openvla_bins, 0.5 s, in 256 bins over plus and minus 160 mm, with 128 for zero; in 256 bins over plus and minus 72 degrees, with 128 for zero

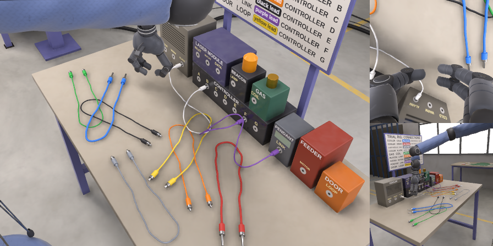R -117 -182 1306, 2 64 77, -90 -32 30, 24, tips 0 -24 158, 15 22 160, -15 23 160. Base. Camera 874, 0 -71 -70

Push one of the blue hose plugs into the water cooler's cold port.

45 120 160 128 105 108 41 128 128 128 128 128 128 128 128 128 128 128 128
